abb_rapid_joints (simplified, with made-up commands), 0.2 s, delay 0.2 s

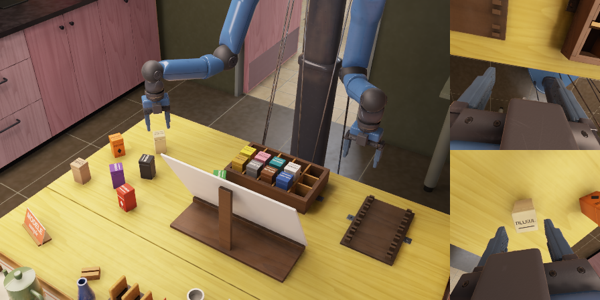R joints 20 16 88 0 -104 -66, 505 -367 116, 0 0 -100, 72 -69 0, 62. L joints 30 -15 125 0 -110 -30, 300 341 127, 0 0 -100, 0 -100 0, 94. Torso joints 824. Base. Camera 1581 624 1074, -67 -43 -60, -54 84 0
T_ROB_R: MoveAbsJ [19.7,15.7,88.3,0.2,-103.9,-66.0], v10, fine, tool0;
T_ROB_R: g_MoveTo 61.6;
T_ROB_L: MoveAbsJ [29.6,-15.1,124.8,0.0,-109.6,-29.7], v10, fine, tool0;
T_ROB_L: g_MoveTo 94.0;
Set_torso [823.9];
Set_base [0.0,0.0,0.0];

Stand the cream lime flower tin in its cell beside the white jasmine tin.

T_ROB_R: MoveAbsJ [19.6,15.4,84.8,0.2,-100.1,-65.9], v150, fine, tool0;
